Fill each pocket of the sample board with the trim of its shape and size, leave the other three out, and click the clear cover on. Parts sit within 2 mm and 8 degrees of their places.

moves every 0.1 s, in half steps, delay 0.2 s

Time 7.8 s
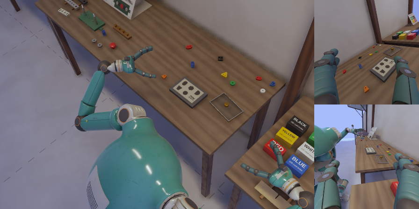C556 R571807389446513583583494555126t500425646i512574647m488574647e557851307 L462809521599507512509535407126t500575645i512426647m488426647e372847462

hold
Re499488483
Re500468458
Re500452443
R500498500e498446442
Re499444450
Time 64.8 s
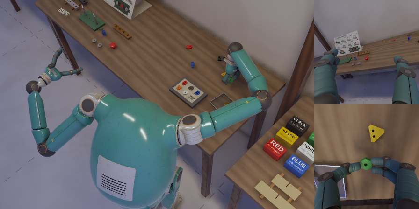C556 R562852522500600500576500565020t500479630i512517631m488517631e582800449 L355809534563507577571535439126t500575645i512426647m488426647e331847429

R394482485500528500500
R388490487500530500500
R386498486500530500500
R391506486499530502500
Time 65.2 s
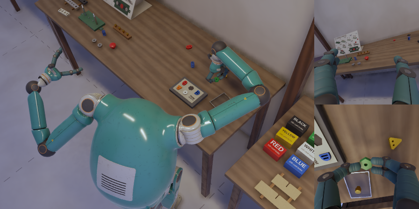C556 R541846519500600501587499549020t500479630i512517631m488517631e580796454 L355809534563507577571535439126t500575645i512426647m488426647e331847429

R400512487499528502500
R418516489499524502500e472502544
R435522490500518500500
R457522494500512500500
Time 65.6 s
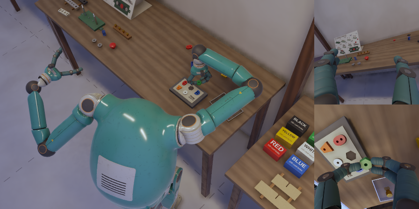C556 R518848516500600500595500530020t500479630i512517631m488517631e574797464 L355809534563507577571535439126t500575645i512426647m488426647e331847429

R476520497
R489516498499502502500
R496510500
R500504500
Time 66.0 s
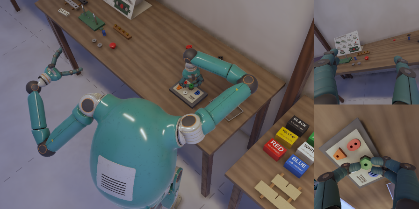C556 R510852514500600500597500523020t500479630i512517631m488517631e571798470 L355809534563507577571535439126t500575645i512426647m488426647e331847429

R502502501
hold
hold
R500500500
hold
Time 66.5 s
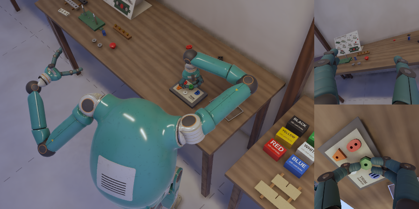C556 R510853514500600500597500523020t500479630i512517631m488517631e570799470 L355809534563507577571535439126t500575645i512426647m488426647e331847429

hold
R500502500500504500500
R500504500500506500500
R500506500
R500506500500502500500
R500506500
hold
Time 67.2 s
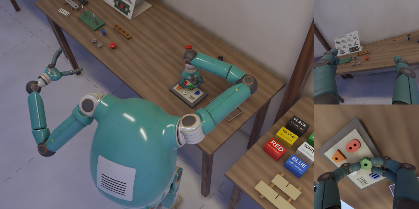C556 R510854514500600500598500520020t500479630i512517631m488517631e571799470 L355809534563507577571535439126t500575645i512426647m488426647e331847429

R501504498
R500504496
R499504497
R500504500
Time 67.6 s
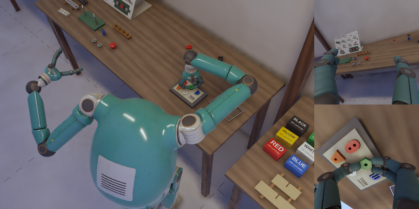C556 R510855514500600500598500519020t500479630i512517631m488517631e571800470 L355809534563507577571535439126t500575645i512426647m488426647e331847429

hold
R500502500
hold
hold
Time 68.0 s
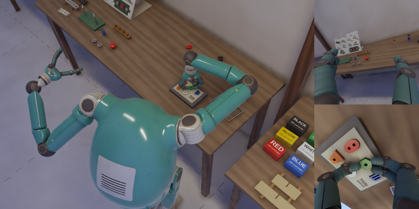C556 R510856514500600500598500519020t500479630i512517631m488517631e571800470 L355809534563507577571535439126t500575645i512426647m488426647e331847429

hold
Rt500502499i500498499m500499500
R500498500t500500499i500499500m500499500
R500496500t500498500i500502500m500502500
R500492500t500497500i500503500m500503500
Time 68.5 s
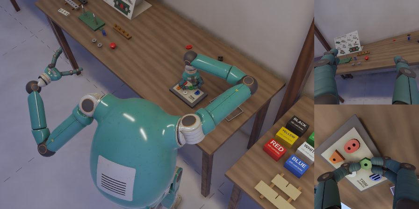C556 R510856514500600500598500519020t500479630i512517631m488517631e571800470 L355809534563507577571535439126t500575645i512426647m488426647e331847429

R502486501t500495500i500507500m500506500
R504480498t500494500i500508500m500508500
R511470493503500499500t500496500
R521462485
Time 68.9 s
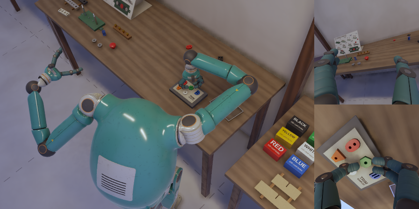C556 R510854514500600500598500519028t500476630i512521631m488521631e571800470 L355809534563507577571535439126t500575645i512426647m488426647e331847429

R539460472
R558466461502498501500
R575474448504498500500e545476405
R588484439504498500500e548478382
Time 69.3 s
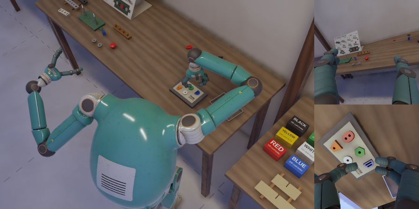C556 R517846510500600501598500520036t500473630i512526631m488526631e574796465 L355809534563507577571535439126t500575645i512426647m488426647e331847429

R592494435504498500500e540484372
R592502435504498500500e527482366
R585508443504500500500
R575514448504500500500
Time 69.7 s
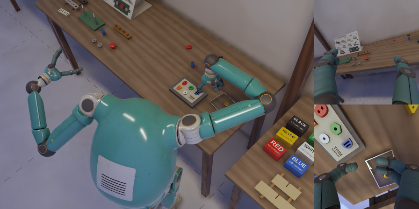C556 R535843497499600505598500521036t500472630i512526631m488526631e584792441 L355809534563507577571535439126t500575645i512426647m488426647e331847429

R560518457
R546520468
R531518481500500500500
R516514489
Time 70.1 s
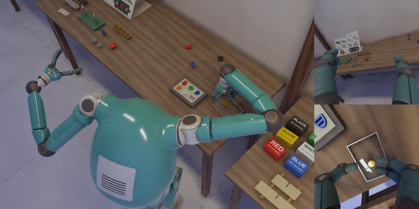C556 R550846486498600508598500521036t500473630i512526631m488526631e585788416 L355809534563507577571535439126t500575645i512426647m488426647e331847429

R508510495
R503508499
hold
R500502500
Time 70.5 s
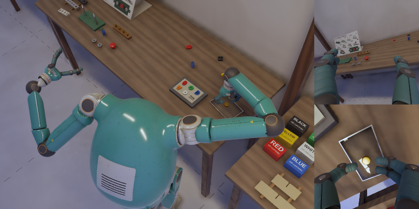C556 R554849484498600508598500521036t500473630i512526631m488526631e584787411 L355809534563507577571535439126t500575645i512426647m488426647e331847429

hold
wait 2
R498510499
R497522498502498501500
R497530498
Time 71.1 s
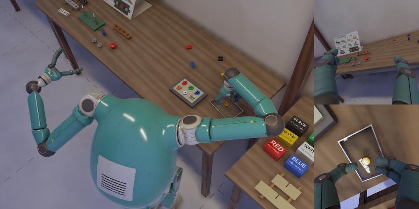C556 R554850484498600508598500521036t500473630i512526631m488526631e584787411 L355809534563507577571535439126t500575645i512426647m488426647e331847429

R498530499
R499522502
R500514500
R500508500
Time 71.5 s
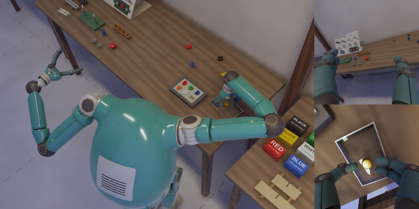C556 R553855484498600509598500522036t500473630i512526631m488526631e584788411 L355809534563507577571535439126t500575645i512426647m488426647e331847429

R500504500
hold
hold
R500500500t500507500i500496500m500495500
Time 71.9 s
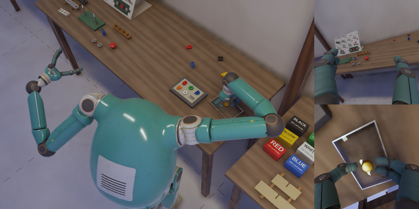C556 R553857484498600509598500522036t500473630i512526631m488526631e584788411 L355809534563507577571535439126t500575645i512426647m488426647e331847429

Rt500508500i500495500
Ri500495500m500495500
Rt500503500i500495500m500495500
Ri500495500m500495500
Rt500501500i500495500m500495500
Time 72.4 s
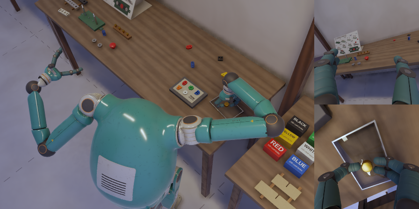C556 R553857484498600509598500522025t500479630i512522631m488521631e584788411 L355809534563507577571535439126t500575645i512426647m488426647e331847429

Rt500502500i500495500m500495500
Rt500503500i500495500m500495500
Rt500504500i500495500m500499500
Rt500501499i500499499m500498499
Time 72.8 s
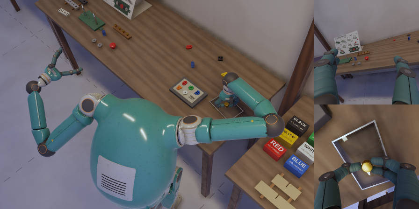C556 R553857484498600509598500522018t500481630i512516631m488516631e584788411 L355809534563507577571535439126t500575645i512426647m488426647e331847429

Rt500504496i500497497m500496497
Rt500507495i500494496m500492496
Rt500506496i500495497m500494497
R500496500t500506497i500495498m500494498
R500490500t500507497i500495498
R497478501m500494498
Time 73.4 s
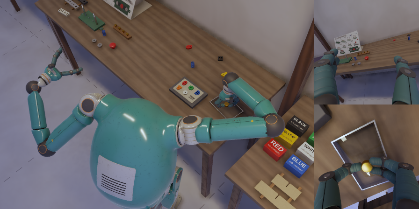C556 R553857484498600509598500522014t500482629i512513630m488514630e584788411 L355809534563507577571535439126t500575645i512426647m488426647e331847429

R493470503i500494498m500493497
R485458509
R471452517500498500500t500508496i500493497m500492496
R448454531500494500500t500509495i500492496m500491496
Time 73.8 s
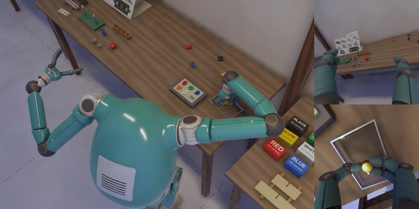C556 R552853484498600509598500522014t500483629i512513630m488514631e584788411 L355809534563507577571535439126t500575645i512426647m488426647e331847429

R427460542500494500500e504512592
R413472549500492500500e497508611
R406484552500492500500m500492496
R402494554500492500500
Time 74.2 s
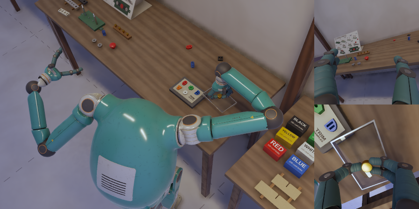C556 R542844490498600509597500525013t500483629i512513630m488514631e585789423 L355809534563507577571535439126t500575645i512426647m488426647e331847429

R404500555499490502500
R412508551499490502500
R422514541502492501500
R437518533
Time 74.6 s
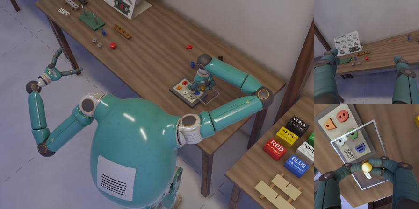C556 R521842502497600508595500532013t500483629i512513630m488514631e581792450 L355809534563507577571535439126t500575645i512426647m488426647e331847429

R454522525500496500500
R472520515
R486516508
R494510501
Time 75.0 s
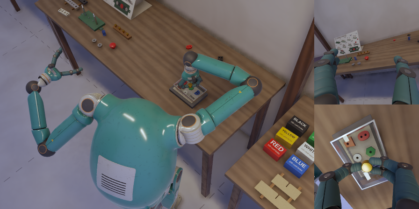C556 R507846510497600508593500536013t500483629i512513630m488514631e572796468 L355809534563507577571535439126t500575645i512426647m488426647e331847429

R500506500502500501500
R500504500
hold
hold
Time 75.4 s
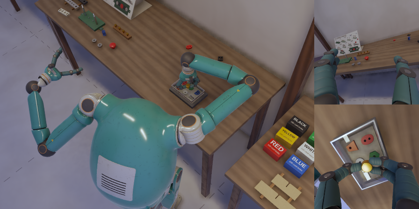C556 R505848510497600508593500536013t500483629i512513630m488514631e572797468 L355809534563507577571535439126t500575645i512426647m488426647e331847429

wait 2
R502502501498500499500
R502504501499500497500
R500504500500500496500
R500502500
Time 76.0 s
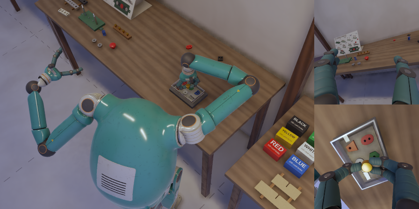C556 R506849510497600508593499536013t500483629i512513630m488514631e572797469 L355809534563507577571535439126t500575645i512426647m488426647e331847429

R500502500499500497500
R500504500
R499506502
R500506500
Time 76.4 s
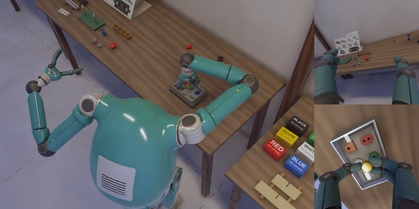C556 R506850510500600508593497536013t500483629i512513630m488514631e571797469 L355809534563507577571535439126t500575645i512426647m488426647e331847429

R500506500
R500506500
R500506500
R500504500
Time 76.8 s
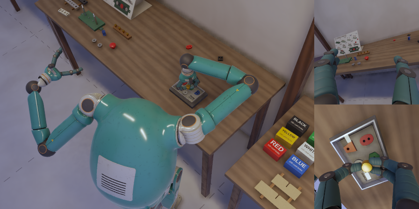C556 R506851511500600508593497536013t500483629i512513630m488514631e571798470 L355809534563507577571535439126t500575645i512426647m488426647e331847429

R500502500
hold
hold
R500504500
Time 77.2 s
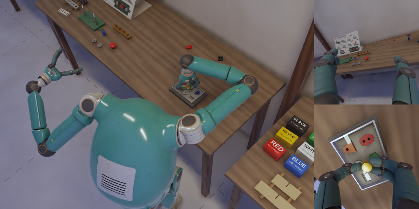C556 R506852511500600508593497536013t500483629i512513630m488514631e571799470 L355809534563507577571535439126t500575645i512426647m488426647e331847429

R500510500
R500516500
R500520500t500508497m500491496e500502500
R500524500
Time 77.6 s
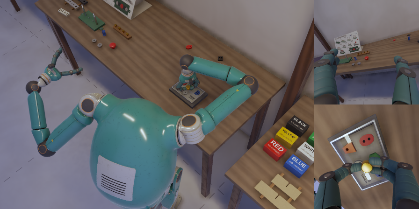C556 R506853511500600508593497536013t500483628i512512630m488513630e571799470 L355809534563507577571535439126t500575645i512426647m488426647e331847429

R500530500t500509497m500492498
R501532498
R500532500
R500532500
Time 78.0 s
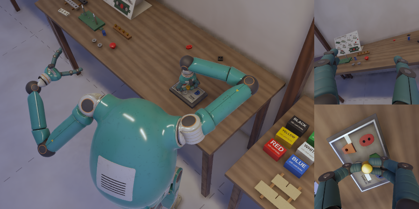C556 R506854511500600509593497536012t500483626i512512628m488513628e571799469 L355809533563507577571535439126t500575645i512426647m488426647e331847429

R500530500
R500520500
R500510500
R500502500
R500496500
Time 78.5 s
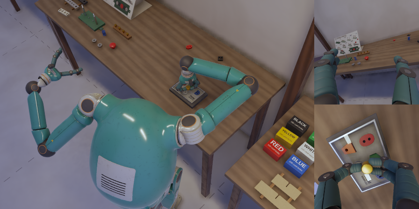C556 R506854511500600509593497536013t500483626i512512628m488514628e571799469 L355809533563507577571535439126t500575645i512426647m488426647e331847429

R500494500
R500494500
hold
hold
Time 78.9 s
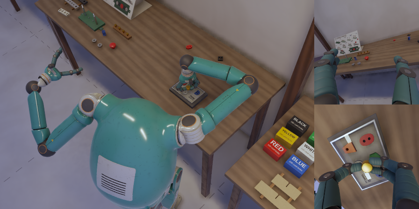C556 R506853510500600508593497536013t500483629i512513630m488514631e571798470 L355809534563507577571535439126t500575645i512426647m488426647e331847429

Rt500509495m500491495
R500496500
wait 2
R500498500t500505498i500496498m500495498
Rt500501500i500499500m500499500
R500500500t500498500i500502500m500501500
Rt500497500i500503500m500503500
R500498500t500496499i500504499m500504499
R500496500t500493499i500510499m500509499
R500492500t500486501i500517499m500517499
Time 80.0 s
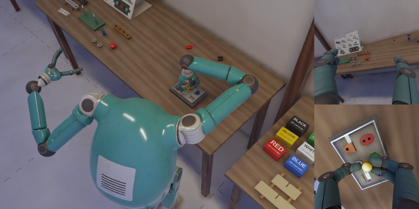C556 R506852511500600508593497536017t500481630i512515631m488515632e571798469 L355809534563507577571535439126t500575645i512426647m488426647e331847429

R500486500t500485507i500523510m500522510
R502472501t500481515i500519515m500519515
R506458501503500499500t500485514
R518446502511500502500i500507507m500507507
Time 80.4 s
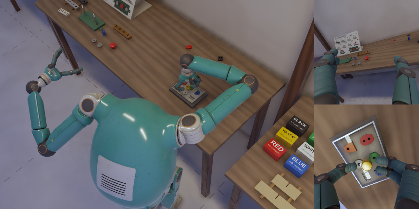C556 R506850511500600508593497536045t500468631i512530633m488531633e571797469 L355809534563507577571535439126t500575645i512426647m488426647e331847429

R533436504520500506500i500504503
R557436507536500511500
R575440512549500512500
R588446515557500514500
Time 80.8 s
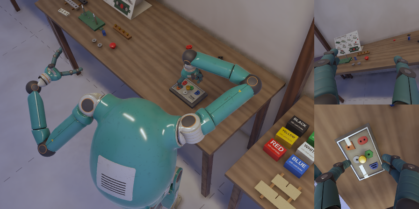C556 R509839511498599516593496536075t500453646i512545646m488545646e574792464 L355809534563507577571535439126t500575645i512426647m488426647e331847429

R588448515557500514500
R575456512547500511500
R556466509538500507500
R535478508526500504500
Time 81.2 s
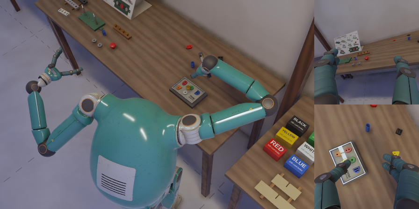C556 R526826515488584553594492534075t500453645i512546647m488545647e585790432 L355809534563507577571535439126t500575645i512426647m488426647e331847429

R521488504514500504500
R511496502506500501500
hold
hold
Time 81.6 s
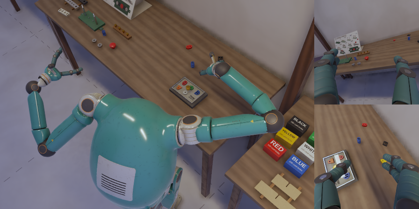C556 R535821517485571569594489532075t500453645i512546647m488545647e584787415 L355809534563507577571535439126t500575645i512426647m488426647e331847429

hold
hold
hold
hold
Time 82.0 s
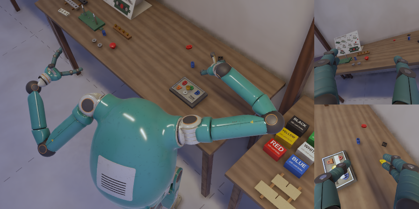C556 R536821517485571569594489532075t500453645i512546647m488545647e584786414 L355809534563507577571535439126t500575645i512426647m488426647e331847429

hold
hold
hold
hold
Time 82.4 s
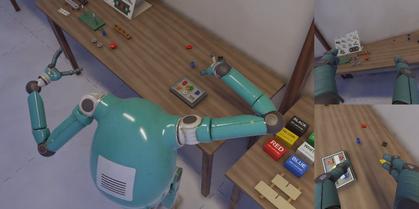C556 R536821517485571569594489532075t500453645i512546647m488545647e584786414 L355809534563507577571535439126t500575645i512426647m488426647e331847429

done
